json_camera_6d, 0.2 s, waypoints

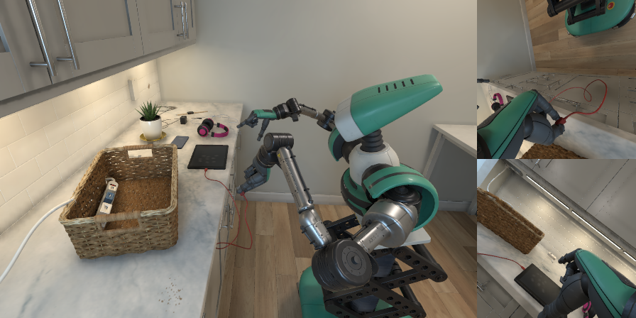R 47 -117 1157, -58 76 29, -79 -45 -42, 69, tips 15 -10 124, 15 104 124, 6 44 74, -10 40 66, -21 39 60. L 11 100 850, -76 60 24, -41 -16 -90, 0, tips 16 -38 124, 16 -54 126, 7 -45 63, -10 -43 56, -22 -42 51. Base. Camera 1494, 1 -88 -47
{"right": {"position": [0.047, -0.117, 1.157], "rotation": [0.187, 0.474, -0.860, -0.792, -0.445, -0.418], "gripper": 0.069, "thumb": [0.015, -0.010, 0.124], "index": [0.015, 0.104, 0.124], "middle": [0.006, 0.044, 0.074], "ring": [-0.010, 0.040, 0.066], "little": [-0.021, 0.039, 0.060]}, "left": {"position": [0.011, 0.100, 0.850], "rotation": [0.500, 0.781, -0.375, -0.414, -0.164, -0.895], "gripper": 0.000, "thumb": [0.016, -0.038, 0.124], "index": [0.016, -0.054, 0.126], "middle": [0.007, -0.045, 0.063], "ring": [-0.010, -0.043, 0.056], "little": [-0.022, -0.042, 0.051]}, "base": [0.000, 0.000, 0.000]}

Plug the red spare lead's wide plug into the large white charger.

{"right": {"position": [0.047, -0.117, 1.157], "rotation": [0.189, 0.474, -0.860, -0.791, -0.445, -0.419], "gripper": 0.069, "thumb": [0.015, -0.011, 0.124], "index": [0.015, 0.103, 0.125], "middle": [0.006, 0.044, 0.074], "ring": [-0.010, 0.040, 0.066], "little": [-0.021, 0.039, 0.060]}, "left": {"position": [0.011, 0.100, 0.850], "rotation": [0.500, 0.781, -0.375, -0.415, -0.164, -0.895], "gripper": 0.000, "thumb": [0.019, -0.060, 0.115], "index": [0.021, -0.030, 0.115], "middle": [0.007, -0.045, 0.063], "ring": [-0.010, -0.042, 0.056], "little": [-0.021, -0.041, 0.051]}, "base": [0.001, 0.000, 0.000]}
